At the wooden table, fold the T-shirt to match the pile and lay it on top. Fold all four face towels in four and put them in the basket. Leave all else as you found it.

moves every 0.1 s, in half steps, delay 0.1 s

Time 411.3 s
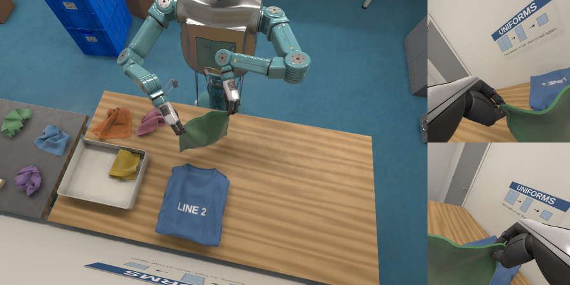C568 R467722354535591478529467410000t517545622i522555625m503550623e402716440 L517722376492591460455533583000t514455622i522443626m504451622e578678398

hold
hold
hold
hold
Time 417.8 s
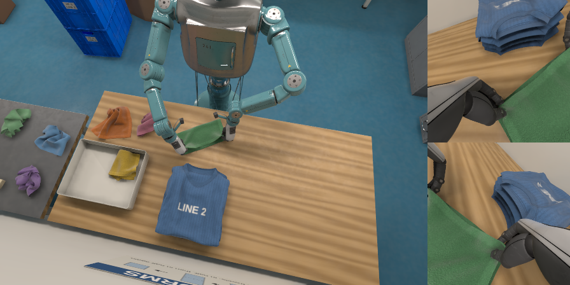C568 R460791360506593536540531414000t517545622i521555625m503550623e428725431 L513791378468589533475458587000t514455623i522443626m505451623e587707402

L501506496
R502502498
R498502500
hold
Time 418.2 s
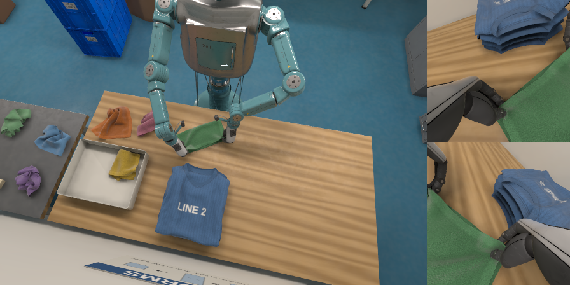C568 R460793359506593537540532414000t517545622i521555625m503550623e432723429 L514793377467588534475457587000t514455623i522443626m505451623e587708402

L500500500
hold
Li497519492
Rt502524487i498480490m501495497 Lt503487494i498515494m500501500
Rt500505497i499493496m501502500 Lt502500499i499506497m499495501
Rt498492502i500502500m501508502 Lt502509501i500500499m499491502
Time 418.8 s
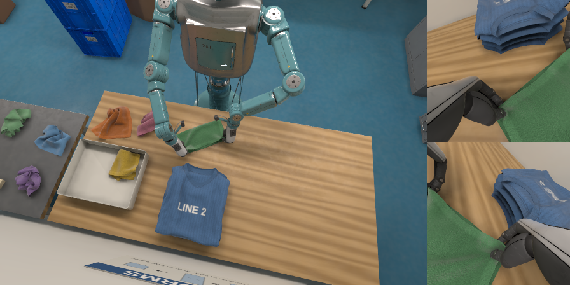C568 R460793359506593537540532414000t517545622i522555625m504550623e432723429 L514793377467588534475457587000t514455623i522443626m505451623e587708402

Rt498489502i499503500m500508502 Lt501510502i499499499m499491502
Rt497488503m500509503 Lt502510502m500491503
Rt498490502i499502500m500507502 Lt502509502i499499499m500491503
Rt499494500i500504500m500505500 Lt501507501i499497499m500490502
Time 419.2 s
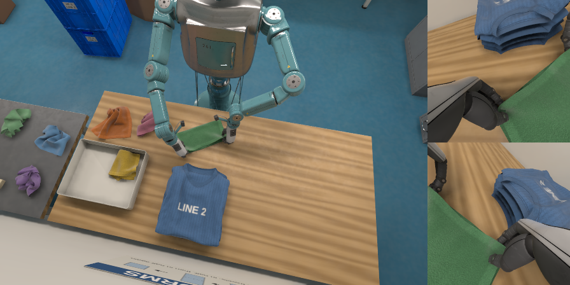C568 R460793359506593537540532414009t515535625i521559625m504559625e432723429 L514793377467588534475457587009t515465624i521440626m504442625e587708402

Rt500498500 Lt500503500i499496499m500492501
Li500497500m500498499
Rt501499500i500502500m500501500 Lt499501500i501497501
Rt500496500i500504500m500504500 Lt500503500i501497501m500500499
Lt500503500
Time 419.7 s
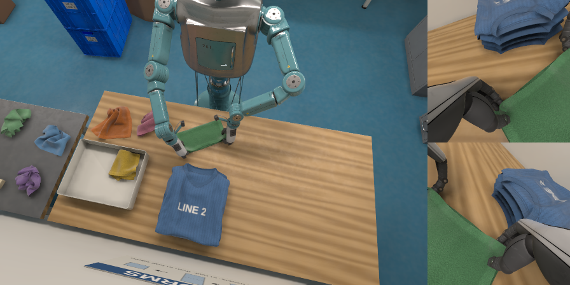C568 R460793359506593537540532414016t515531625i521562625m504563625e432723429 L514793377467588534475457587019t515470624i521436625m504435625e587708402

Li500498500
Rm500501500
hold
Rt500498500i500502500m500501500 Lt500502500i500498500m500498500
Rt500496500i500504500m500504500 Lt500504500i500496500m500496500
hold
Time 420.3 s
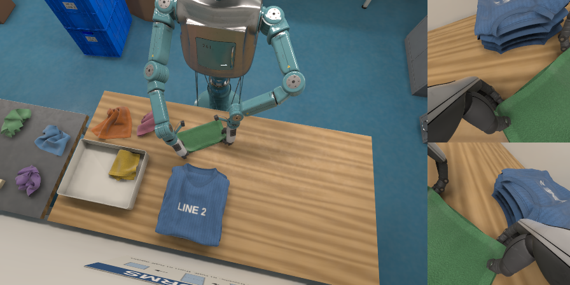C568 R460793359506593537540532414025t515527625i521567625m504567625e432723429 L514793377467588534475457587025t515473625i521433625m504433625e587708402

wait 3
Rt501498500i500502500m500501500 Lt500502500i500498500m500498500
Rt501496500i500504500m500504500 Lt500504500i500496500m500496500
Ri500504500 Lt500504500
hold
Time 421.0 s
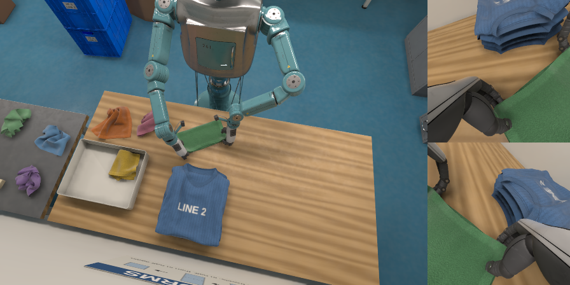C568 R460793359506593537540532414034t515522625i521572625m504572625e432723429 L514793377467588534475457587034t515478625i521428625m504428625e587708402

hold
hold
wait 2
R500482498 L502484498
R499464496 L504464497
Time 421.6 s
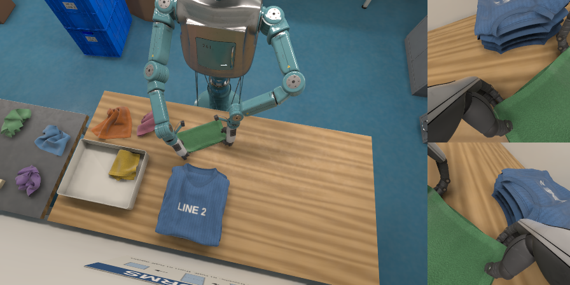C568 R460793359506593537540532414039t515520625i521574625m504574625e432723429 L514792377467588534475457587039t515480625i521426625m504426625e587708402

R499448494 L505448493
R501444494500502500500t500499500i500501500 L507446493500502500500t500501500i500499500m500499500e514464497
R500456498496508499500 L502458489496514501500
R499476506494514499500t500498500m500501500e456504517 L496476491492526502500t500502500m500499500
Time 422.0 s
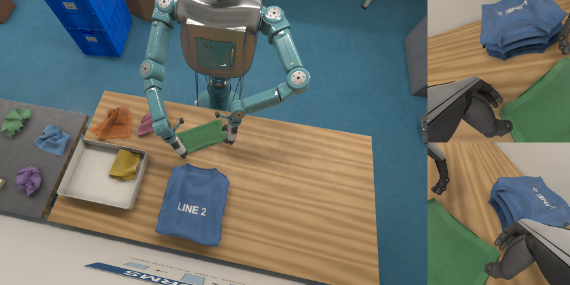C568 R460782358506593537539532414040t515519625i521575625m504574625e428721429 L515782375468588534477458588040t515481625i521425625m504426625e590703402

R499488515494518499500i500501500 L494486489490532502500m500499500
R500490520494520499500i500501500m500502500 L493488487490532502500i500499500m500499500
R501490526491520498500 L491490487490532500500
R502490532491520498500t500499500i500501500 L489492488490534500500t500501500i500498500m500499500
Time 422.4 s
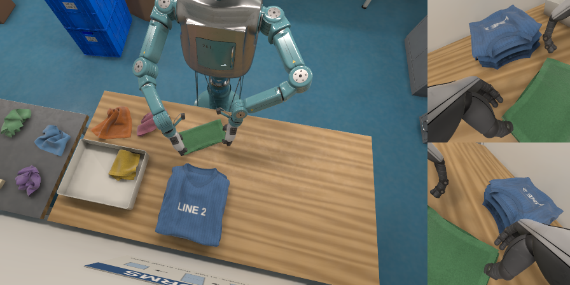C568 R460779361511595530527526407043t515518625i521576625m504576625e419723433 L514779373475590534498464593042t515482624i521425626m504424625e591700402

R501492536493520497500i500501500 L487492488490534502500i500499500m500499500
R501494538494520499500t500498500i500502500m500501500 L487492486488534502500t500502500i500498500m500498500
R501494538492518500500 L487492486488532502500i500499500
R502494540492518500500t500498500m500502500 L486494489490532502500i500499500e493490497
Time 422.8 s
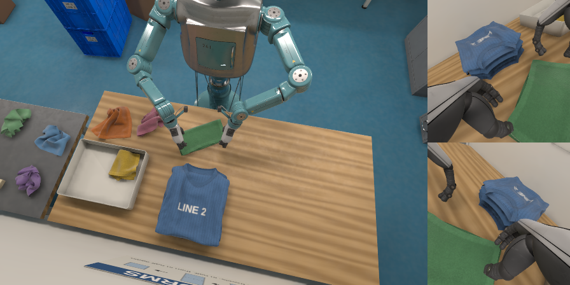C568 R461777368515596522513520403045t515517625i521577625m504577625e410727441 L512777370482593532522472593045t515483624i521423625m504423625e590699401

R502496540493520497500m500501500 L486496489490534502500e491490496
R503498538493520497500i500501500m500501500 L486496489488534502500t501501500i500499500m500499500
R505498536494520499500t500499500 L486498491488532502500
R505498534492520500500t500498500i500502500m500501500 L484496491488532502500t500502500i500498500m500498500
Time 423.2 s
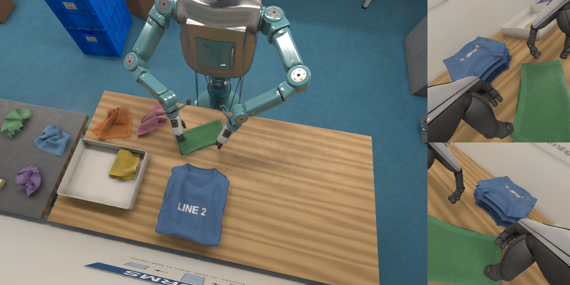C568 R461776376519597514499514401047t515516625i521578625m504578625e404730448 L509777368489595528545479587047t515484624i521422625m504422625e588698401

R504500530492520500500 L484498493490534502500
R503500526494522501500i500502500m500502500 L485500495490534502500t500502500i500498500
R506500521496528503500e507512505 L485500497493532504500
R512502518499532504500t500498500m500502500e518514498 L483500497495532505500t500502500i500498500m500499500
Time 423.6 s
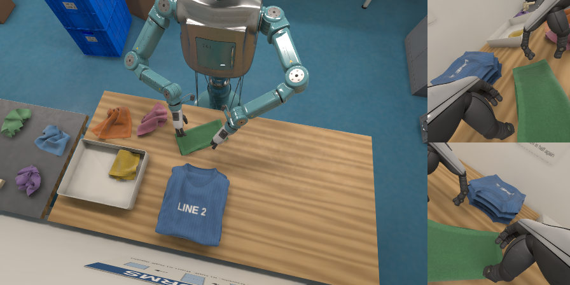C568 R462776382520598505483509402051t515514625i521580625m504580625e402734453 L506776366494597523565486575050t515486625i521420625m504420625e586698400

R518502517499534504500i500501500e529518492 L479502498495534505500
R520504517499534504500i500502500m500502500 L475504499495534505500t500502500m500498500
R523504514497534505500 L473504499495532503500
R525504511497536505500t500498500 L474504501495532503500t500502500i500499500m500498500
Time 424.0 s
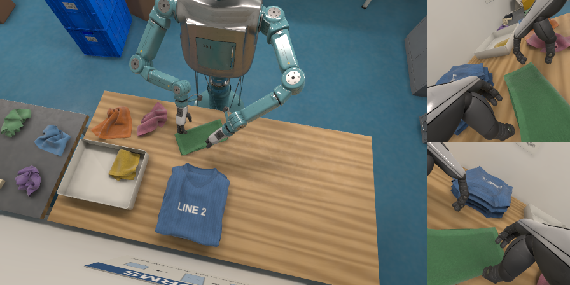C568 R465777385518598499459507409054t515512625i521581625m504581625e407737452 L501777366496598521582491557054t515488625i521419625m504419625e583700399

R529506513499536504500i500501500 L472506502493534505500
R531508510499534504500i500501500m500501500 L470506502493534505500t500502500i500498500m500498500
R534508508499534506500 L468506502495534505500
R534508508499534506500t500499500i500502500m500502500 L468508502495532505500i500498500
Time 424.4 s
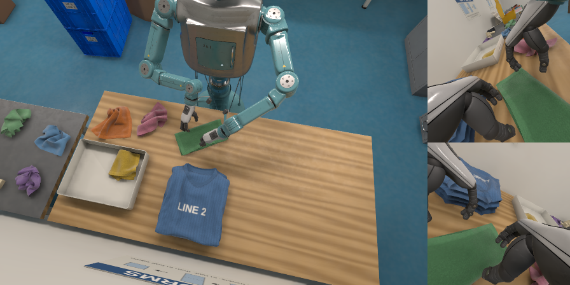C568 R471778387514599493436504423057t515511625i521582625m504582625e418743450 L495778366497598518593496536057t515489625i521418625m504417625e578706399

R532508506497530505500 L470510504495530503500
R527508505497526505500t500499500e549506488 L474508503495526503500t500501500m500499500
R521506504498520502500e538502488 L478504504496520503500
R516502501498514502500 L486504503498512500500
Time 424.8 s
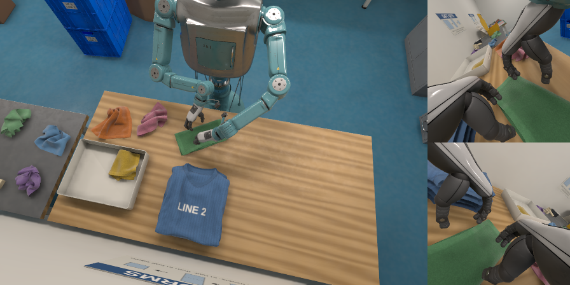C568 R478780389509599489421500438059t515510625i521584625m504584625e431745447 L489779366498599515599500516059t515490625i521416625m504416625e570711400

R508502500500508500500 L492502502498506500500
hold
R500500500500500500500
hold
L500502500
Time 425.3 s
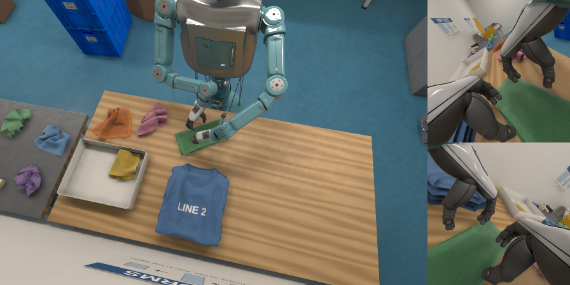C568 R479780389508599488418500442059t515510625i521584625m504584625e434746446 L487780367498599514599500512059t515491625i521416625m504416625e568712400

R502508498i500499500 L500508500t500499500m500501500
R502520498500502500500t500502500i500498500m500498500 L500518500502498500500t500498500i500502500m500502500
R502532498498504498500t501506500i500496500 L500530502502496500500t501494500i499504500e493510504
R503536495498504498500t500501500i500498500 L501538504502494500500t500498500i500502500m500502500
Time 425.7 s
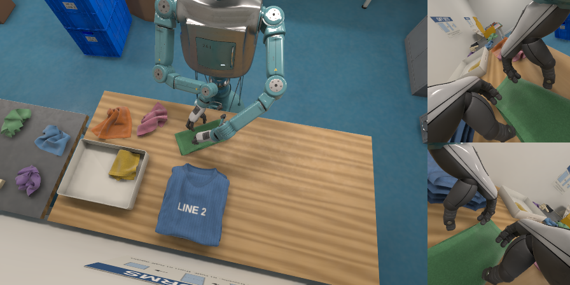C568 R479783388508599488418500443058t515511625i521583625m504583625e435746446 L487782367498599515599500513057t515490625i521417625m504417625e567713400

R503536495498504498500t500504500i500497500m500498500 L501538504502494502500t500496500i500503500m500502500
R504532497t501509499i500493500m500495500 L503534504t500490499i500507499m501505499
R502526498498502498500t500501500i500499500m500499500 L500526502502498500500t500499500i500501500m500501500
R502518500t500498500 L498516500500498500500t500502500
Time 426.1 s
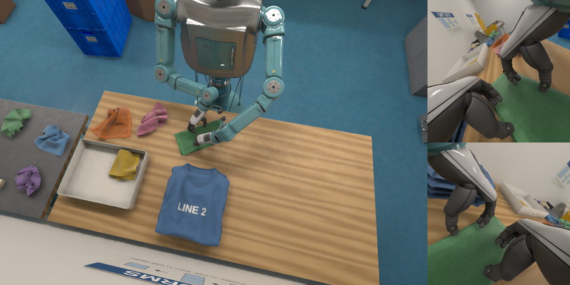C568 R480790387509599486416500445046t515517624i521578626m504580625e436748448 L488790368497599516599500516045t515482624i521423625m504420625e566717402

R500510500m500501500 L500508500500498500500
L502504500
R500500500500502500500
hold
